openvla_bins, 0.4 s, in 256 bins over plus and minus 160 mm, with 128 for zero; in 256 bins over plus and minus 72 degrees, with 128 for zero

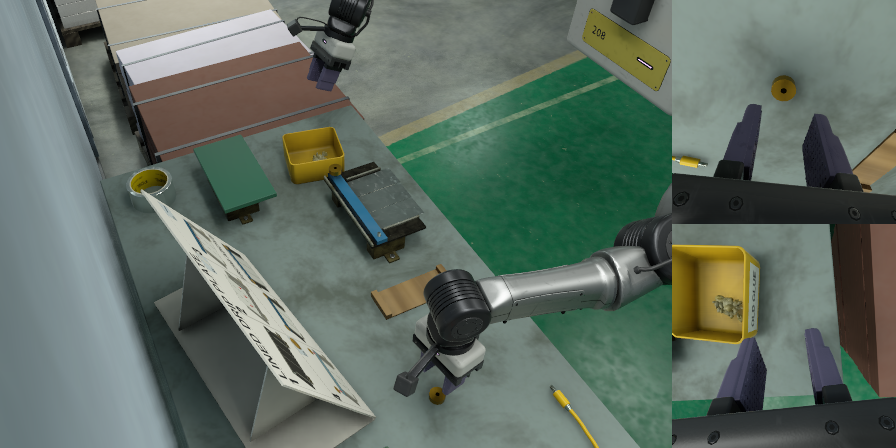R -34 -321 1416, -37 81 45, -45 -58 67, 36. L 164 227 973, 2 68 73, -59 -59 56, 38. Base. Camera 1806, -1 -69 -72

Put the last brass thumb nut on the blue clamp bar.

128 128 128 128 128 128 98 128 134 133 128 128 128 103 128 128 128
